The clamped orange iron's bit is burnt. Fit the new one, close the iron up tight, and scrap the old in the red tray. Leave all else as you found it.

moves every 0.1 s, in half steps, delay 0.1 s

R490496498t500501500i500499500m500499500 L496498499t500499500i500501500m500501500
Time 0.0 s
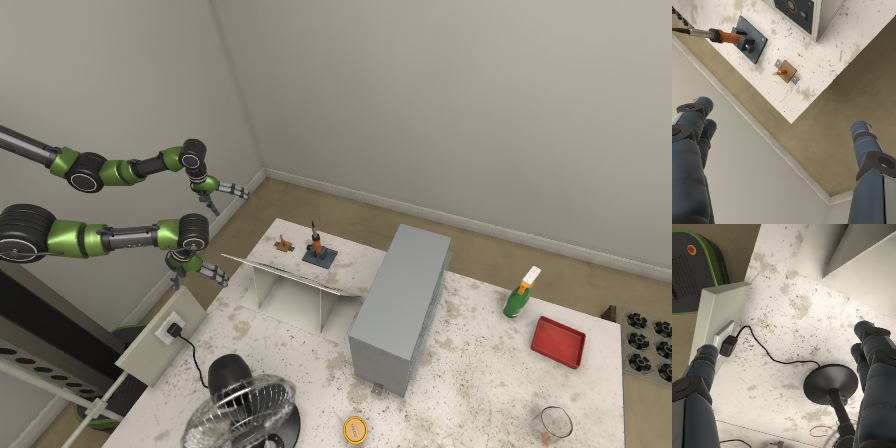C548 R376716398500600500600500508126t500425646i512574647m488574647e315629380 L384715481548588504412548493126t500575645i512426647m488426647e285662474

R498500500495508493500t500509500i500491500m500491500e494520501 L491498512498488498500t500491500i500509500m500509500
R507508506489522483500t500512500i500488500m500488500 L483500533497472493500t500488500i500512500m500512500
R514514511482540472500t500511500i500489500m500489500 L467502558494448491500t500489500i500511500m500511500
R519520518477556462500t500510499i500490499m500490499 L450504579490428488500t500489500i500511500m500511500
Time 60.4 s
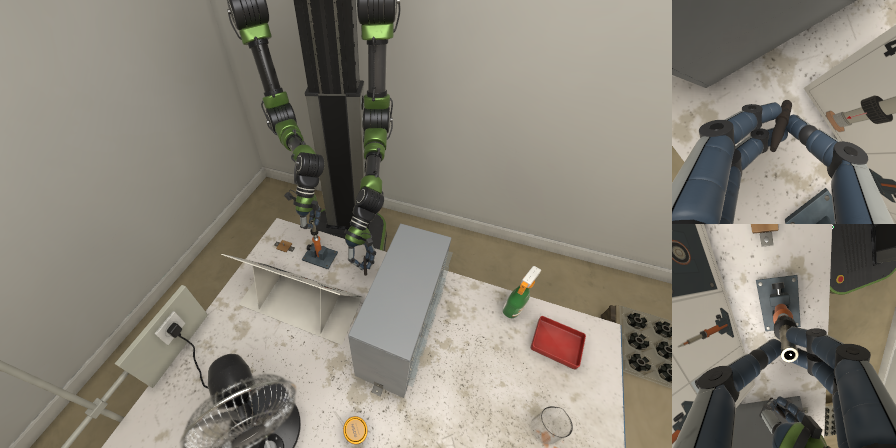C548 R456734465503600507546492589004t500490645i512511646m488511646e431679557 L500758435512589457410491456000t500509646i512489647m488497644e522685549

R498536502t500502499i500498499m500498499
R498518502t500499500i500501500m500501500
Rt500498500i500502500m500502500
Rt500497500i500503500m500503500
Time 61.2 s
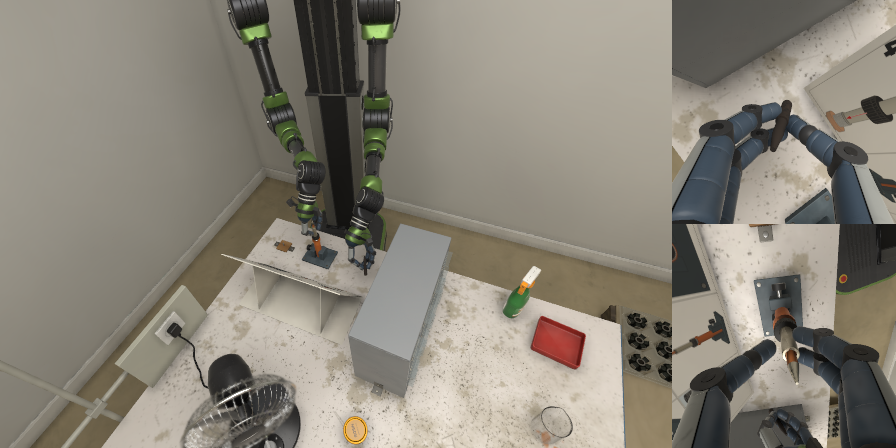C548 R456740465503600507545493589022t500481645i512520647m488520647e431679558 L500758435512589457410491456000t500509646i512489647m488497644e522685549

Ri500504500
hold
R500502502
R500518504496500500500
R500536506492500503500t500504500i500496500m500496500
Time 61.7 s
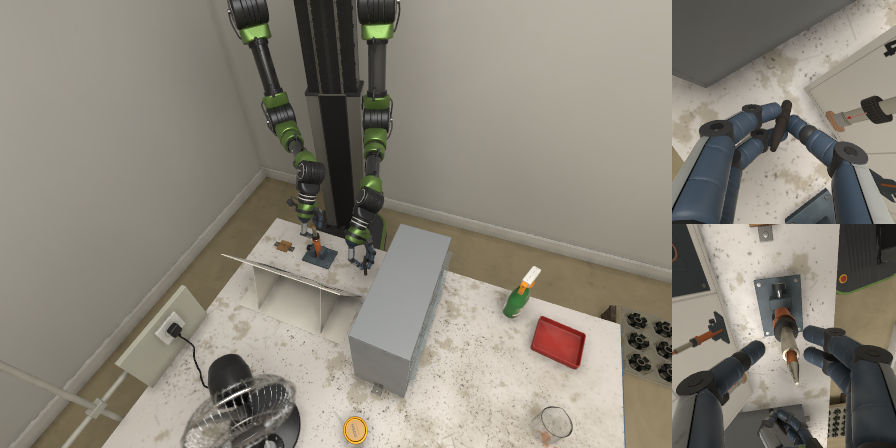C548 R456740465503600507545493589036t500473645i512526647m488526647e431679558 L500758435512589457410491456000t500509646i512489647m488497644e522685549

R501550510488498505500t500505500i500495500m500495500
R501552510488498505500t500505500i500495500m500495500
R501538508490500505500t500505500i500495500m500495500
R498522506494502502500t500505500i500495500m500495500
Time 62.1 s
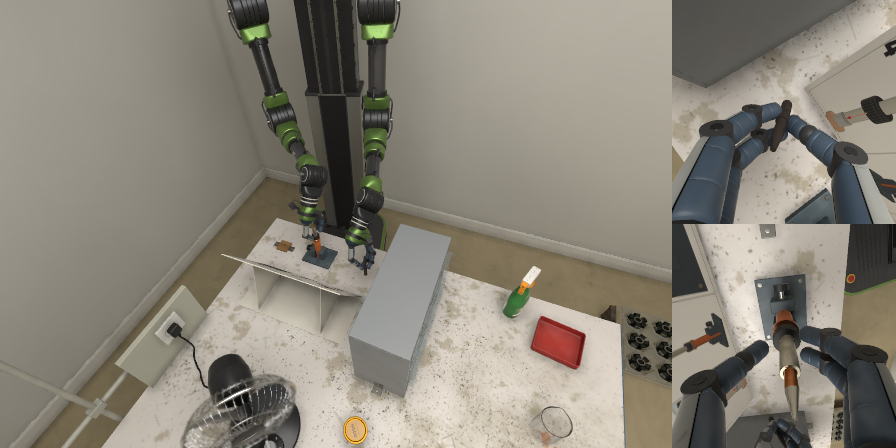C548 R456747466501600502545498589028t500477645i512522647m488522647e431680560 L500758435512589457410491456000t500509646i512489647m488497644e522685549

Rt500503499i500498499m500498499
R498504502500510500500t500505498i500496498m500496498
R498504502502548500500t500508497i500494498m500494498
R498502502502590498500
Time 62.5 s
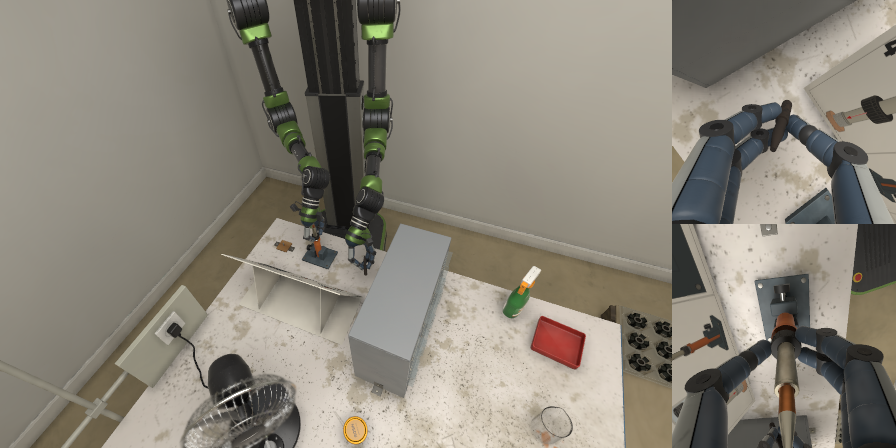C548 R456749466500600500546500589022t500480645i512519646m488520646e431680560 L500758435512589457410491456000t500509646i512489647m488497644e522685549

R498502504502624498500t500507498i500495499
R498502504502642496500
R498502504502648496500
R498502504502652496500i500496499
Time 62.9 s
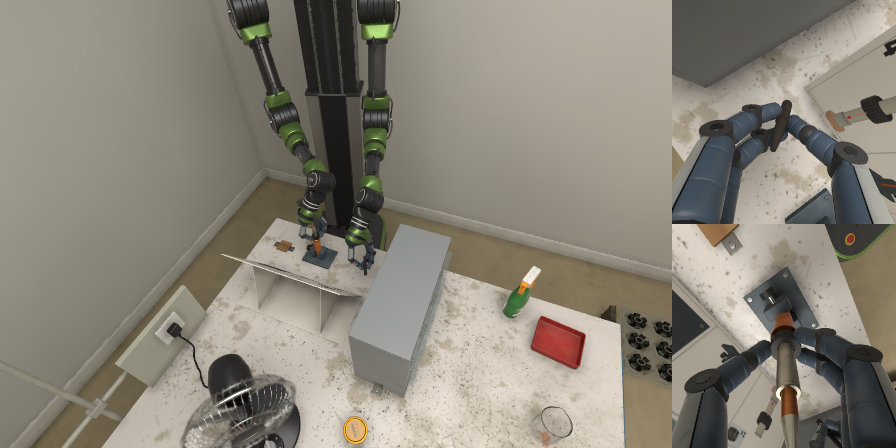C548 R456750466503600501585497552020t500481645i512518646m488519646e435676552 L500758435512589457410491456000t500509646i512489647m488497644e522685549

R498502504502652496500
R498500504502652498500
R498500504502652498500
R500500504502652500500
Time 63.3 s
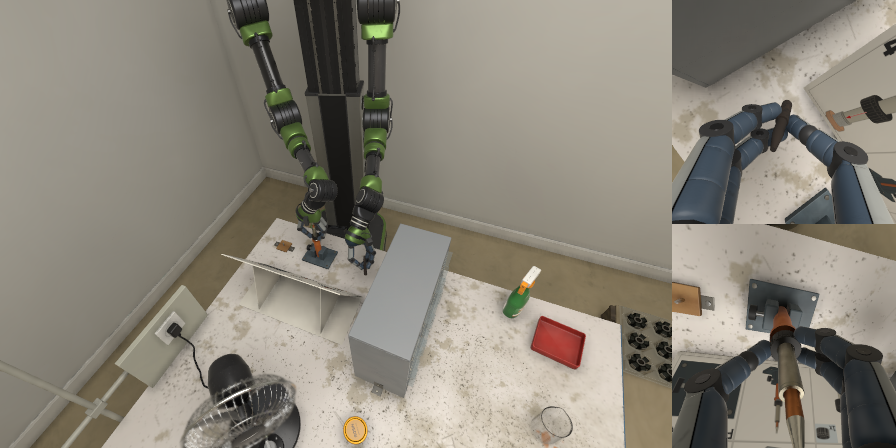C548 R456750467505600497597494475020t500481645i512518646m488519646e439668540 L500758435512589457410491456000t500509646i512489647m488497644e522685549

R500500502502652500500
R500500502502652500500
R500500502502652498500
R500500502502652498500
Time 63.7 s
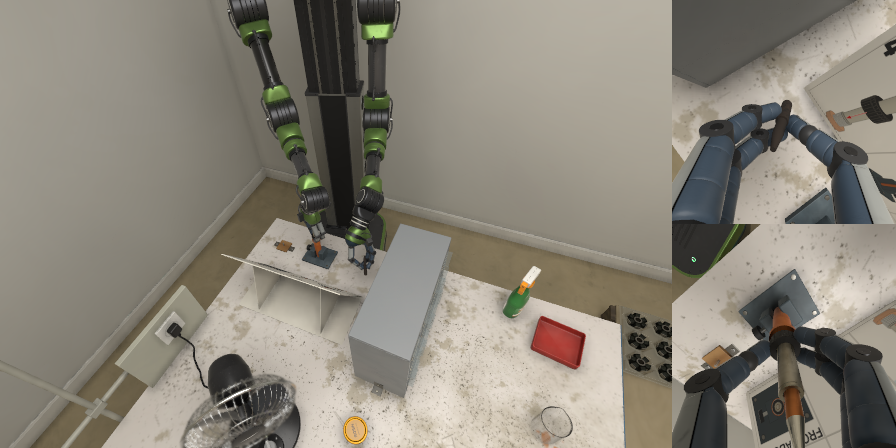C548 R457750467502600494549494413021t500480645i512518646m488518646e438660530 L500758435512589457410491456000t500509646i512489647m488497644e522685549

R500500502502652498500
R500500500502652496500
R500500500502654496500
R498500500502654496500
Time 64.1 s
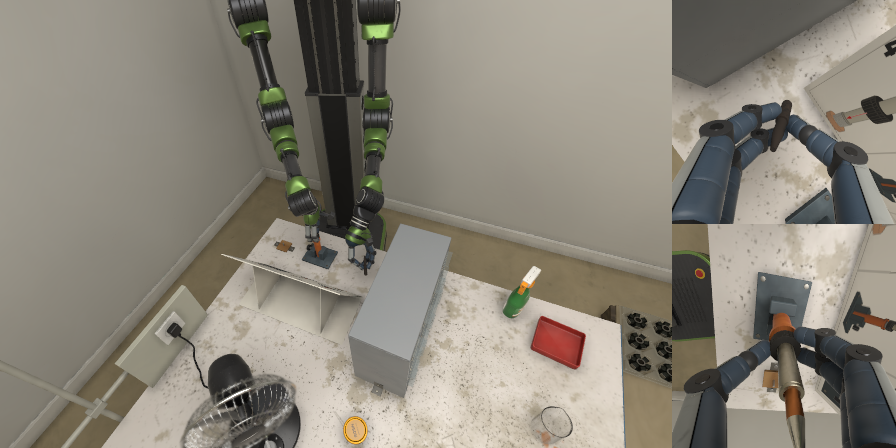C548 R457750467497600494471494405021t500480645i512518646m488518646e433663532 L500758435512589457410491456000t500509646i512489647m488497644e522685549

R498500500504654494500
R498500500503652492500
R498500500501652490500
R496500500499652490500
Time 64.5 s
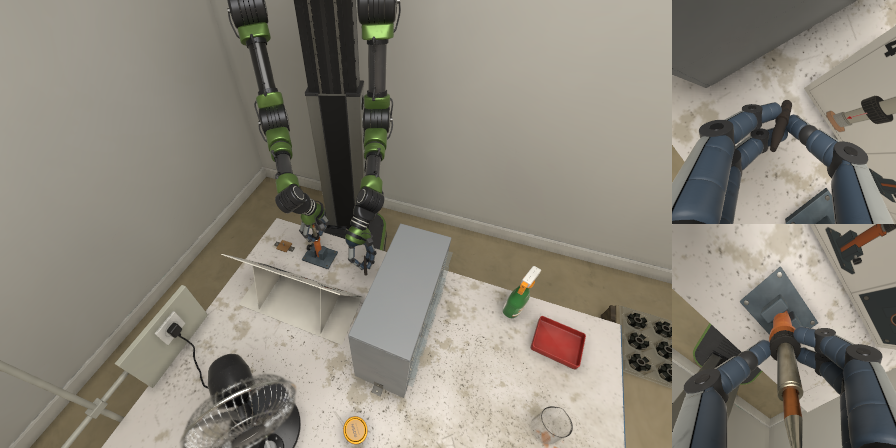C548 R457750467495600499411495455021t500480645i512518646m488518646e427671542 L500758435512589457410491456000t500509646i512489647m488497644e522685549

R496500500497654492500
R496500502498652494500
R498500502496648496500
R498500502496642496500t500507498i500498500m500497499
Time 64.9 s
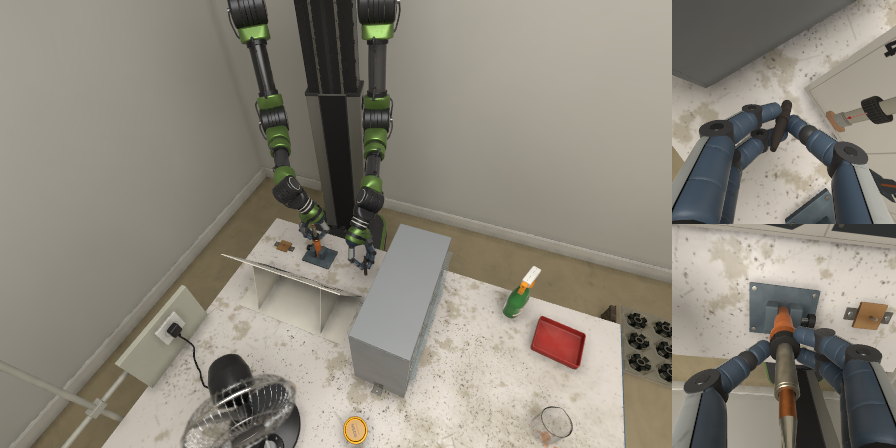C548 R457750466498600502406498534021t500480645i512517646m488518646e424679555 L500758435512589457410491456000t500509646i512489647m488497644e522685549

R498500500494608496500t500503499i500499500m500499500
Rt500499500i500501500m500501500
R498498502496528498500t500498500i500502500m500502500
R498498502498506500500t500497500i500503500m500503500
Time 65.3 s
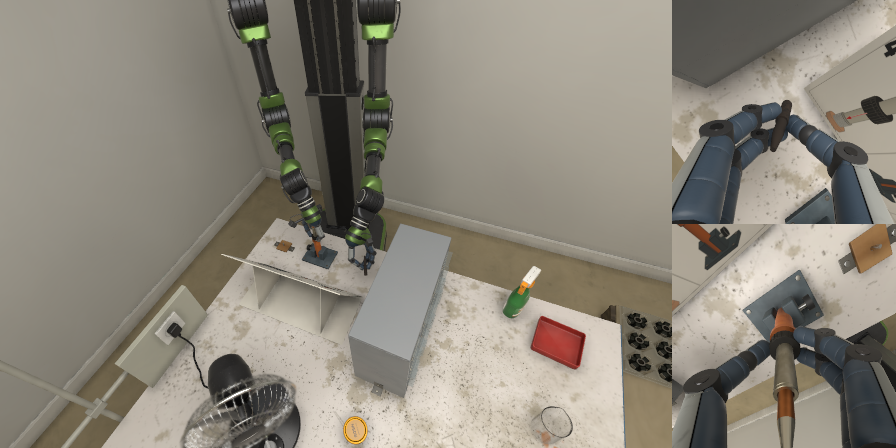C548 R457750466500600501444499583022t500479645i512518646m488519646e425682563 L500758435512589457410491456000t500509646i512489647m488497644e522685549

R498500502500470500500t500497500i500504500m500504500
R500500502500428500500t500497500
R500498502500390500500t500498500
R502496500498366500500i500503500m500502500
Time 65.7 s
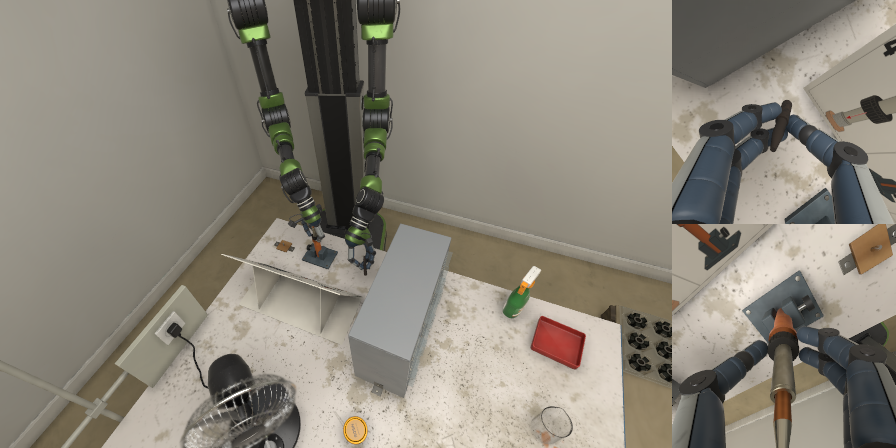C548 R456750467500600501436499577029t500475645i512521646m488522646e424682563 L500758435512589457410491456000t500509646i512489647m488497644e522685549

R502496500498354500500
R504496500500348500500
R502496500500346502500
R502496502500344504500m500501500
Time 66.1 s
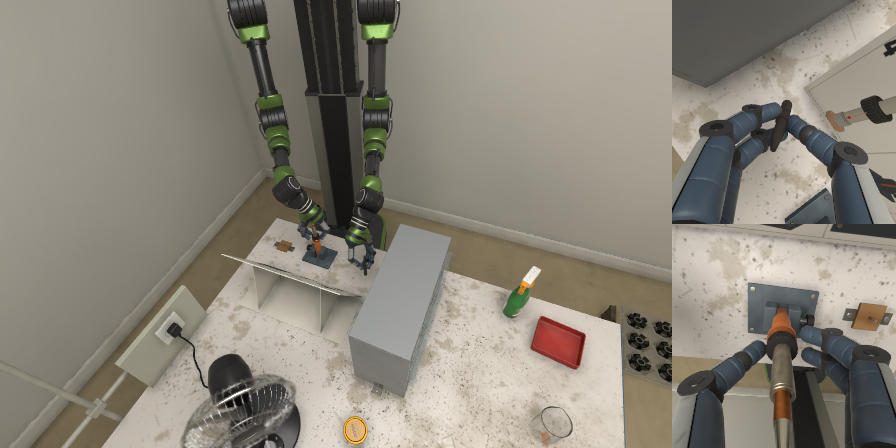C548 R456751467497600500401497514032t500474645i512524646m488524646e425678553 L500758435512589457410491456000t500509646i512489647m488497644e522685549

R502496504498344504500
R502496506500344504500
R500496506500344502500
R498496506502344502500
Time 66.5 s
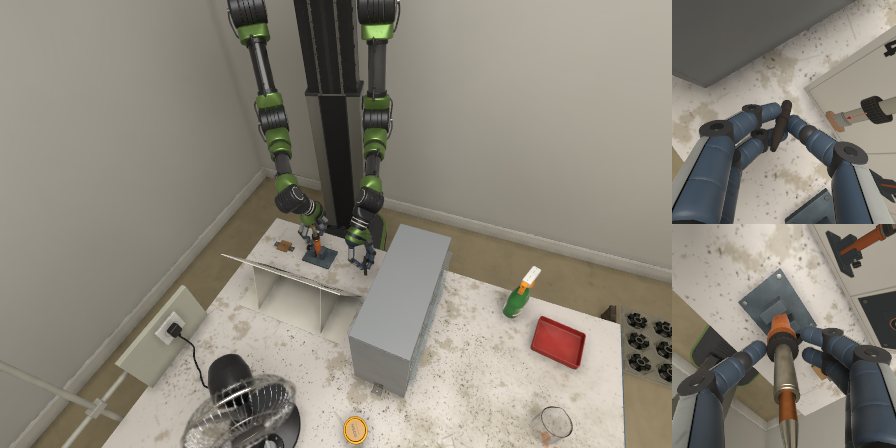C548 R457751466496600496423494436033t500474645i512524646m488525646e428670539 L500758435512589457410491456000t500509646i512489647m488497644e522685549

R498496506502344502500
R498494506502346502500
R496494506502346502500
R496496504502346502500
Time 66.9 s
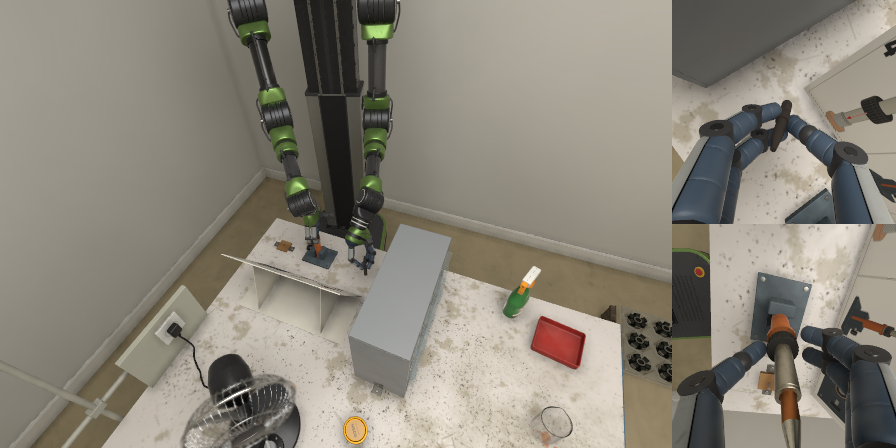C548 R457751466500600494495494400033t500474645i512524646m488525646e434661530 L500758435512589457410491456000t500509646i512489647m488497644e522685549

R496496504502344502500
R496496502500344502500
R496496502500344504500
R496498502500344504500
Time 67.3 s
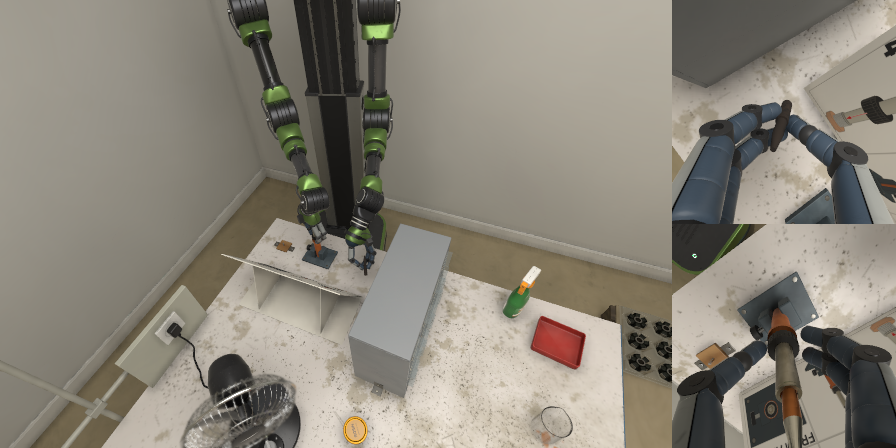C548 R457750466505600496570494429033t500474645i512524646m488525646e439662532 L500758435512589457410491456000t500509646i512489647m488497644e522685549

R496498502498344506500
R498498502499344508500
R498496502497344508500
R498496502495344508500
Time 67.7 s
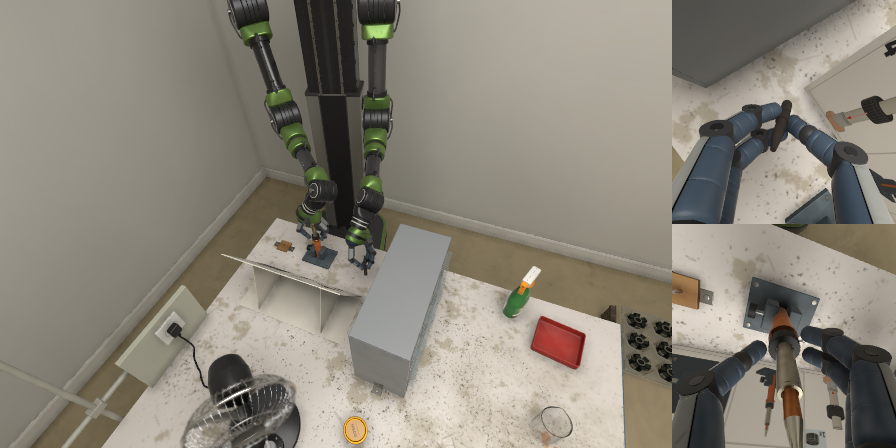C548 R457750466505600501600495504033t500474645i512524646m488525646e438670543 L500758435512589457410491456000t500509646i512489647m488497644e522685549

R498496502493344507500t500504500i500496500m500496500
R498498502492344505500
R498496500492370503500t500504500
R498496500494414500500t500504500i500496500m500496500
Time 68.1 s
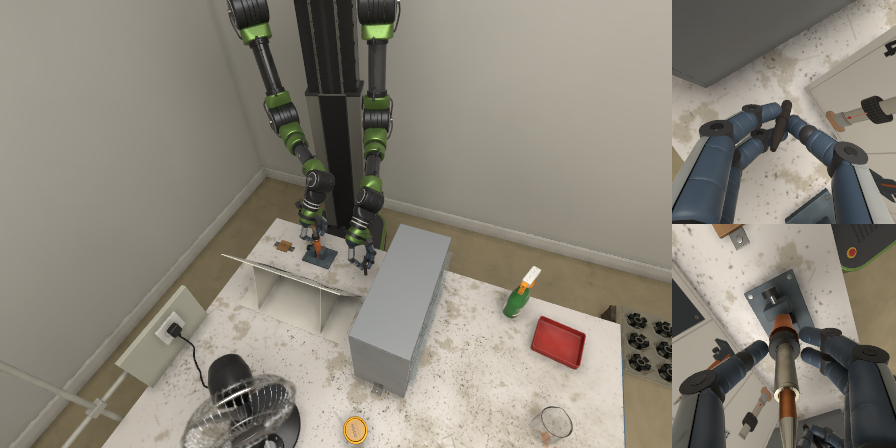C548 R457750467501600502564498577028t500477645i512522646m488523646e433678557 L500758435512589457410491456000t500509646i512489647m488497644e522685549

Rt500499500m500496500
Rt500499500i500500501m500499500
R500498500t500503499i500500499
Rt500507498i500497499m500497499
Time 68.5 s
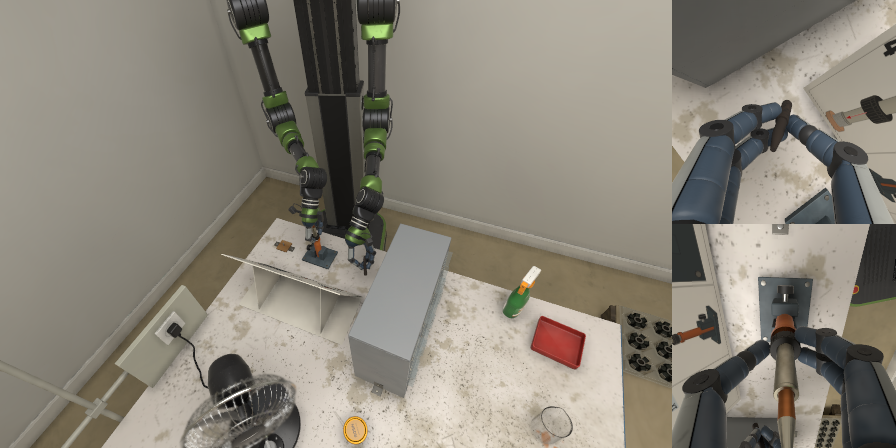C548 R456750466500600500532500595025t500478645i512519646m488520646e430681562 L500758435512589457410491456000t500509646i512489647m488497644e522685549

Rt500508498m500496499
Ri500496499m500495498
R498500504500524500500i500495499m500494499
R498500504500568500500t500506498m500494498
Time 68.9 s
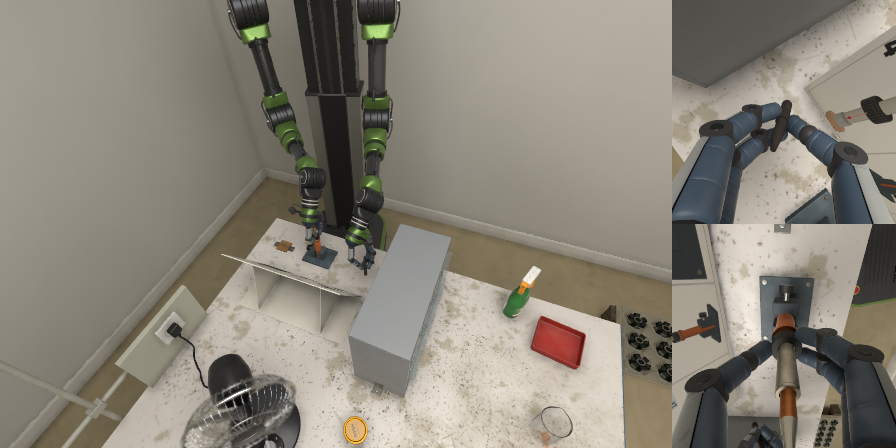C548 R456750466500600500532500595021t500481645i512519646m488520646e430681562 L500758435512589457410491456000t500509646i512489647m488497644e522685549

R498500504502610500500
R498500502502638498500t500507498
R498500502502650498500m500495499
R498500502502656496500i500496499
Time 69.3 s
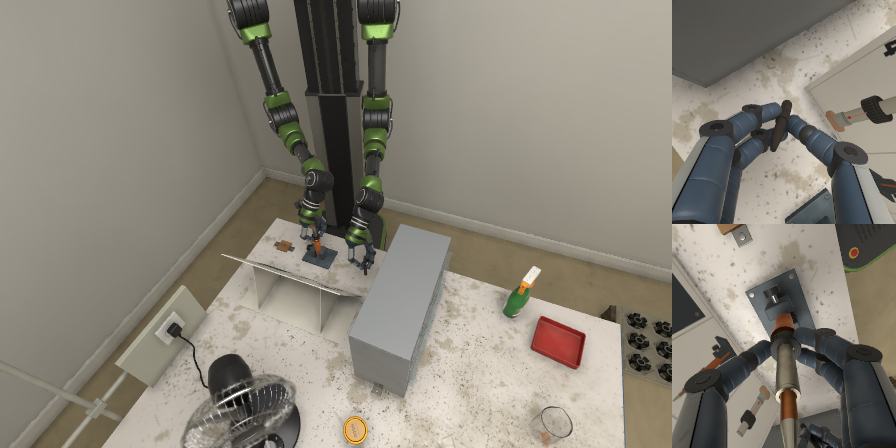C548 R456750466502600501577498564020t500481645i512518646m488519646e433678556 L500758435512589457410491456000t500509646i512489647m488497644e522685549

R498498504502656496500
R498498504502656496500
R498498504502656496500
R498498502502656498500
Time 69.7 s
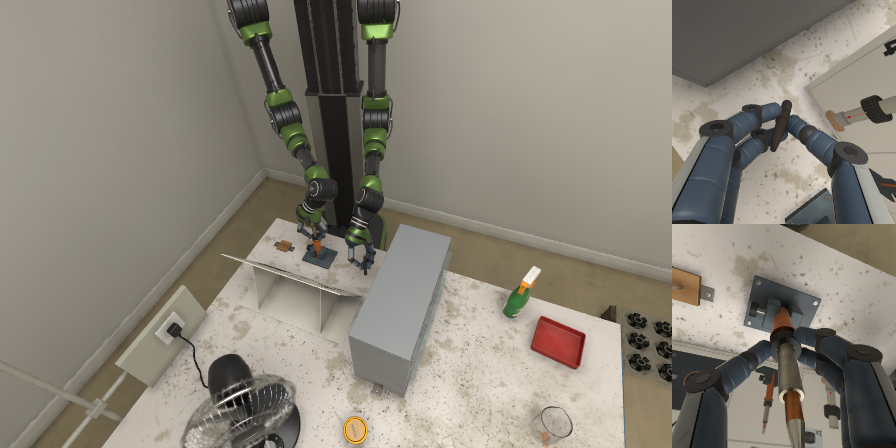C548 R456750467505600498599495487020t500481645i512518646m488519646e438670543 L500758435512589457410491456000t500509646i512489647m488497644e522685549

R500498502502656500500
R500498502502656500500
R500498502502656500500
R500498502502656498500
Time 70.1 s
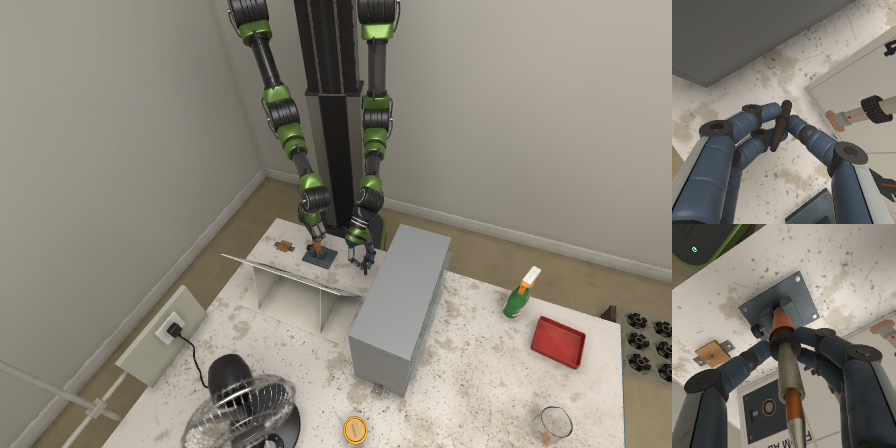C548 R457750467503600494557494418020t500481645i512518646m488518646e439661532 L500758435512589457410491456000t500509646i512489647m488497644e522685549

R500498502502658498500
R500500500502658496500
R500500500502658496500
R500500500502658496500
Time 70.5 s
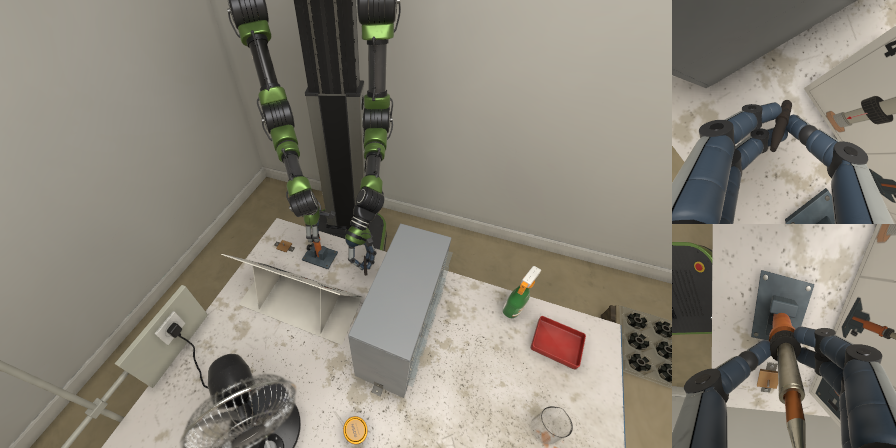C548 R457750467497600494478494403020t500481645i512518646m488518646e434661530 L500758435512589457410491456000t500509646i512489647m488497644e522685549

R498498500502658494500
R498498500501658492500
R498498500501658490500
R496498500501656490500
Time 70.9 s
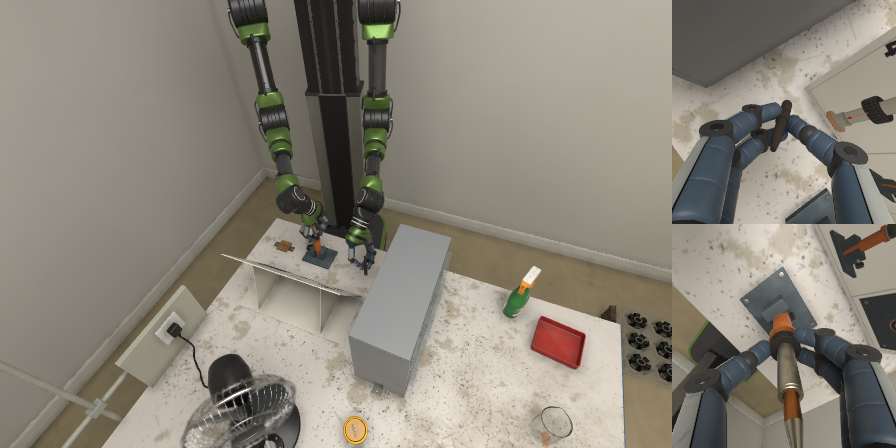C548 R457750467495600498413495451020t500480645i512517646m488518646e428670539 L500758435512589457410491456000t500509646i512489647m488497644e522685549

R496498500499658490500
R496498500497658492500
R498498502496654494500
R498498502496648496500m500497499
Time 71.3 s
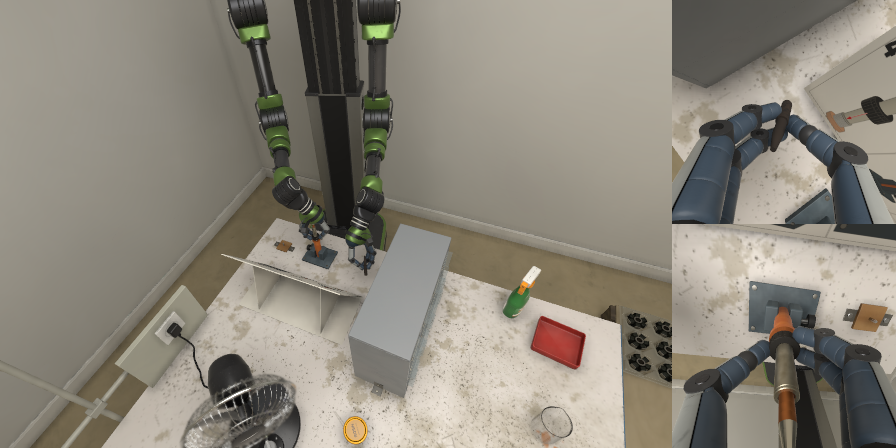C548 R457750466498600502405498532020t500480645i512517646m488518646e425678553 L500758435512589457410491456000t500509646i512489647m488497644e522685549

R498498500494630498500t500506498i500498499m500498499
R498498500494588498500t500501500i500499500m500499500
Rt500499500i500501500m500501500
Rt500498500i500503500m500503500
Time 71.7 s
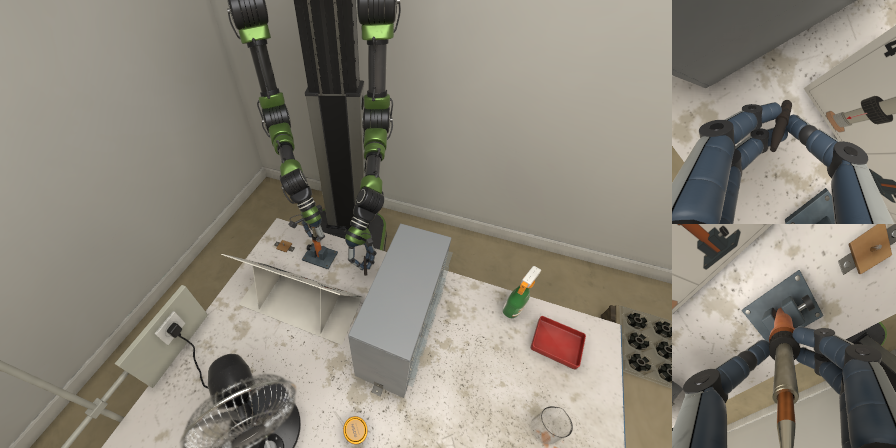C548 R457750466500600501443499582022t500479645i512517646m488518646e425682563 L500758435512589457410491456000t500509646i512489647m488497644e522685549

R500498502498494500500t500497500i500504500m500504500
R500500502500452500500t500497500i500504500m500504500
R500500502500412500500t500497500i500503500
R500498502500380500500i500503500m500503500
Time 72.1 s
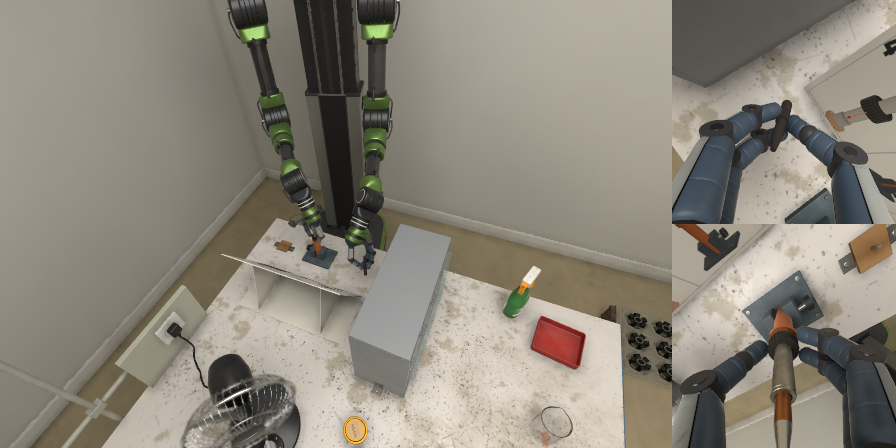C548 R457751467499600501437499578029t500476645i512521646m488522646e425682563 L500758435512589457410491456000t500509646i512489647m488497644e522685549

R502496500498360498500i500503500
R502496500500350500500
R502496500500346500500m500501500
R502496502500344502500i500501501
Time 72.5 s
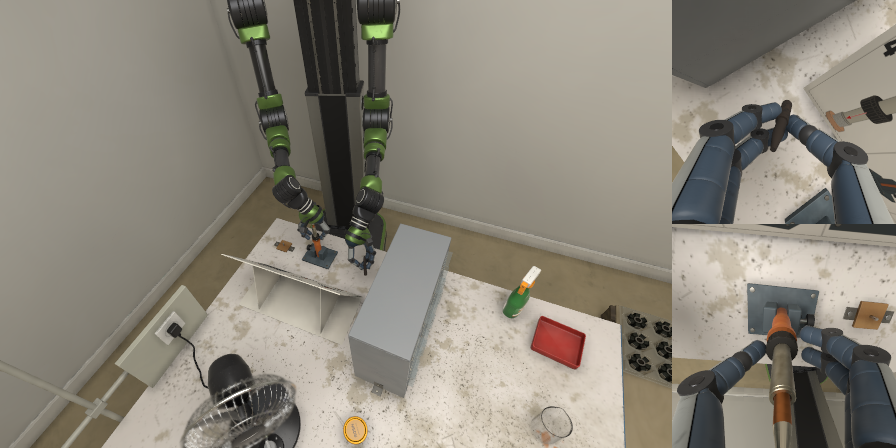C548 R456751467497600500401497516033t500474645i512524646m488524646e424679555 L500758435512589457410491456000t500509646i512489647m488497644e522685549

R502496504500344504500
R502496504498344504500
R502496506498344502500
R500496506500346502500
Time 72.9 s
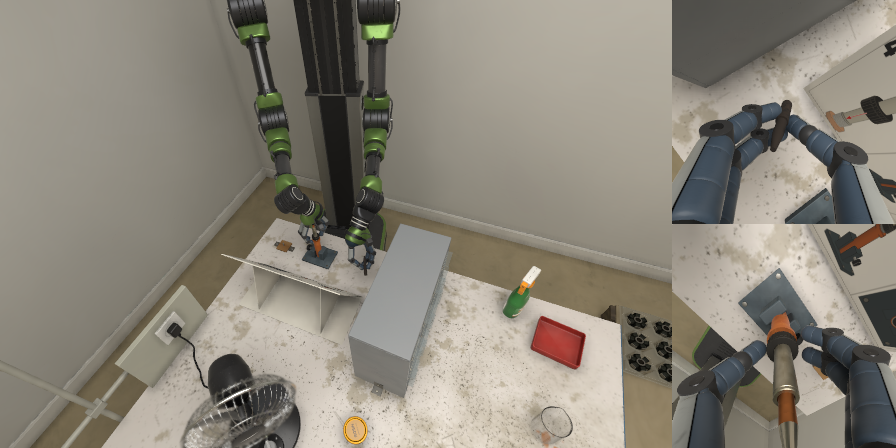C548 R457751466496600496422494438033t500474645i512525647m488525646e427671541 L500758435512589457410491456000t500509646i512489647m488497644e522685549

R498496506502346502500
R498496506502346502500
R496496506502344502500
R496496506502344502500
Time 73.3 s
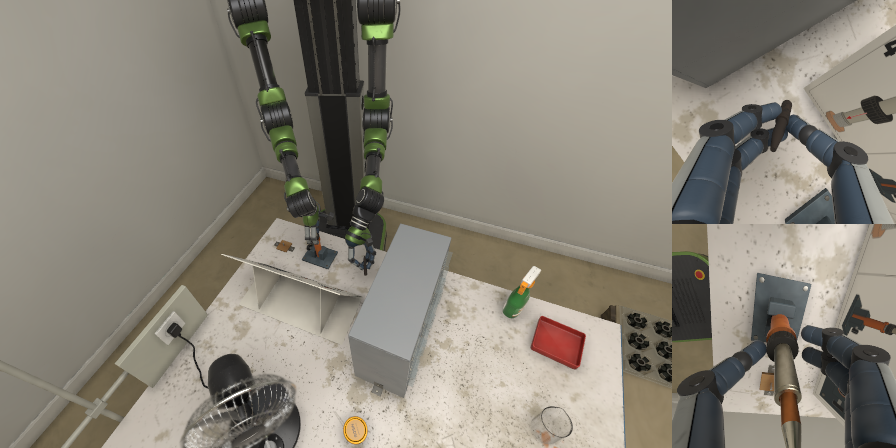C548 R457751466500600494493494400033t500474645i512525647m488525646e433662531 L500758435512589457410491456000t500509646i512489647m488497644e522685549

R496496504500344502500
R496496504500344502500
R496496502500344504500
R496496502500344504500
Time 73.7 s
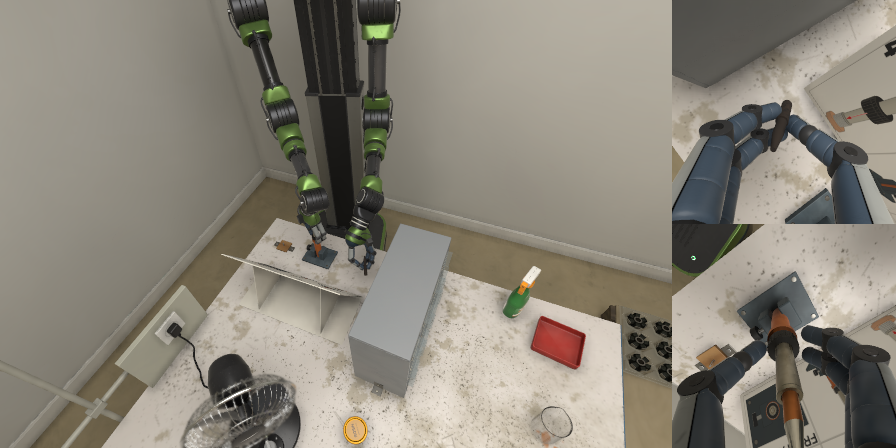C548 R457751466505600496569493428033t500474645i512525647m488525646e438661531 L500758435512589457410491456000t500509646i512489647m488497644e522685549

R498496502498344506500
R498498502499344508500
R498498502497344508500
R498496502495344508500
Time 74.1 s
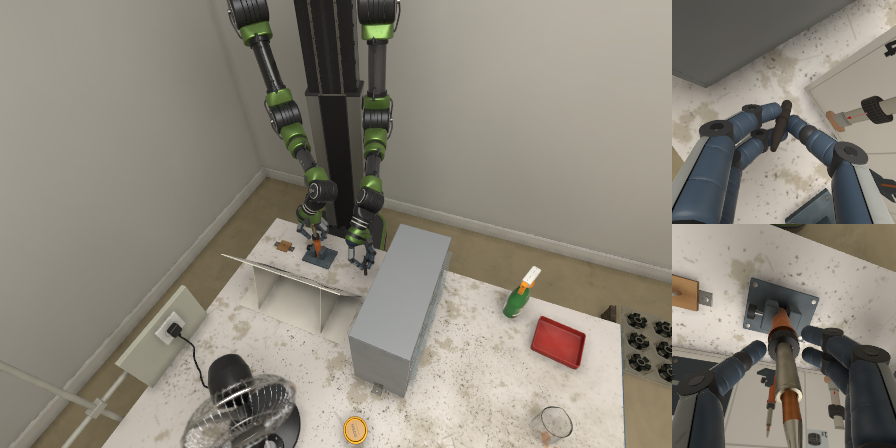C548 R457751466505600501600495502033t500474645i512525647m488525646e439669541 L500758435512589457410491456000t500509646i512489647m488497644e522685549

R498496502495344508500t500503500i500496500m500497500
R498496502493344507500t500505500i500494500m500495500
R498496502494350504500
R496496500494386502500t500505500i500495500m500496500
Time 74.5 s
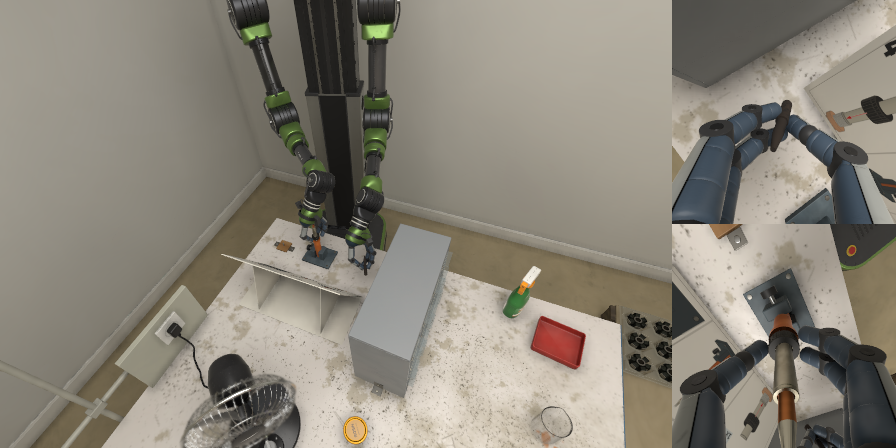C548 R457751467501600502565498576027t500477645i512521647m488522646e434677555 L500758435512589457410491456000t500509646i512489647m488497644e522685549

R498496498494432500500t500501500i500499500m500499500
Rt500504499i500497499m500498500
Rt500506498i500495498m500496499
Rt500505498i500496498m500497499
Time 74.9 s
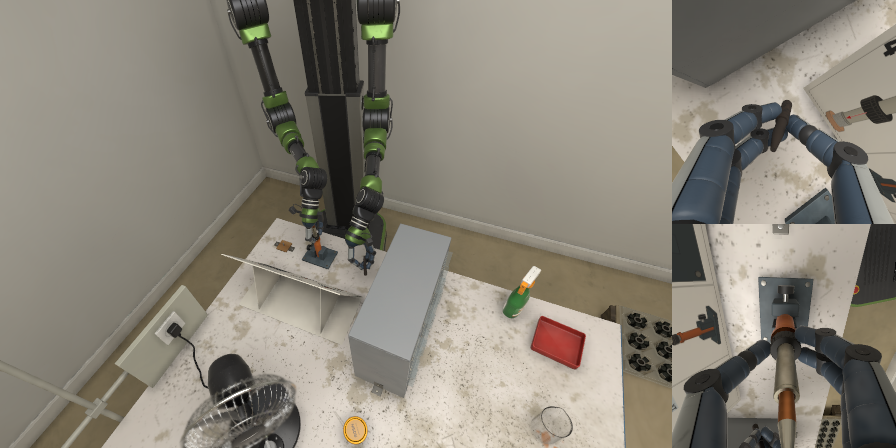C548 R456750466500600500532500595023t500480645i512519647m488520647e430681562 L500758435512589457410491456000t500509646i512489647m488497644e522685549

Rt500505498i500494498m500495498
R498498502500504498500m500495499
R498498504500542498500
R498498504500586498500
R498500502502624498500
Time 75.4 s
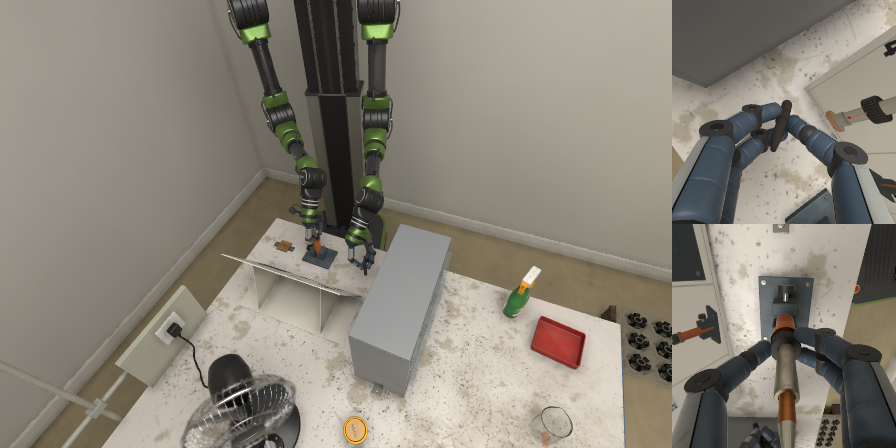C548 R456750466500600500535500594021t500480645i512518646m488519646e430681562 L500758435512589457410491456000t500509646i512489647m488497644e522685549

R498500502504644498500t500506499
R498498502504652498500t500507498m500495498
R498498502504656496500i500495499
R498498502502656496500t500508498m500494498
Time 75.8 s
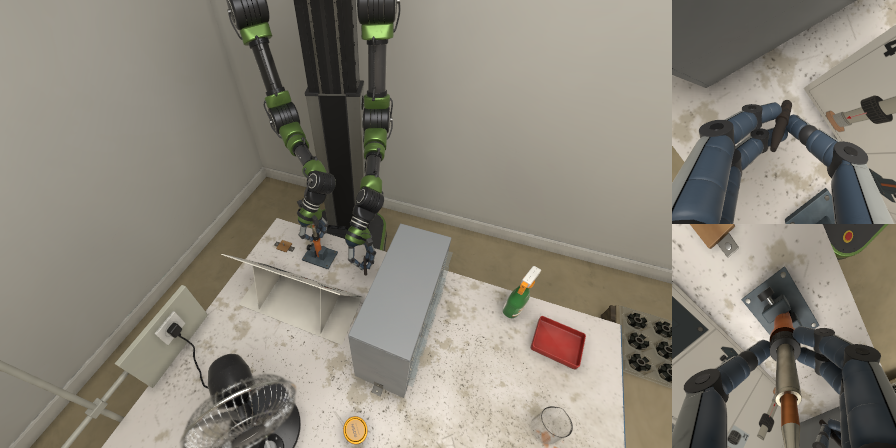C548 R456751467503600501587497549020t500480645i512517646m488518646e435676552 L500758435512589457410491456000t500509646i512489647m488497644e522685549

R498498502502656496500
R498498504502656498500i500494498
R498498504502656500500
R498498502504656500500
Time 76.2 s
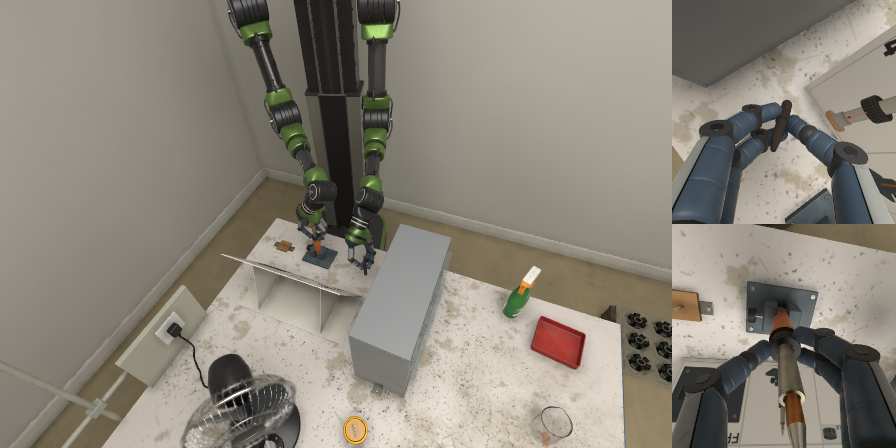C548 R456751467506600497595494469020t500480645i512517646m488518646e439667539 L500758435512589457410491456000t500509646i512489647m488497644e522685549

R500498502504656500500
R498498502502658498500
R500498502502658498500
R498498502502658498500
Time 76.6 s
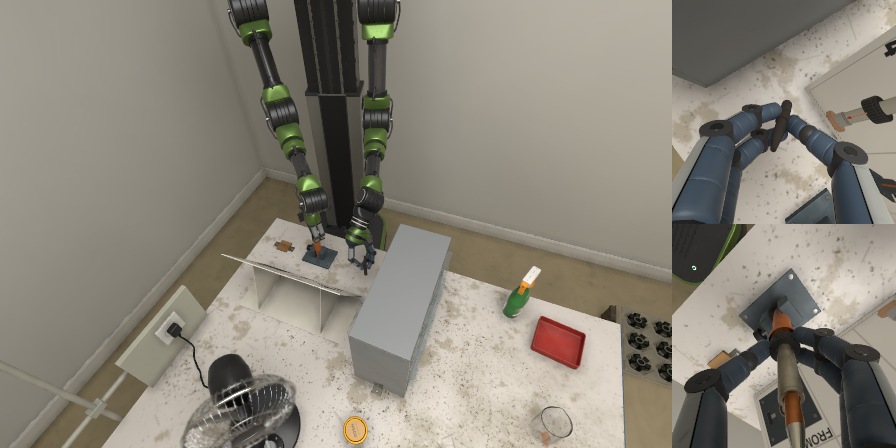C548 R457751467502600494541494409020t500480645i512517646m488518646e438659529 L500758435512589457410491456000t500509646i512489647m488497644e522685549

R500498502502656498500
R500498502502656496500
R498498500502656496500
R498498500502658494500
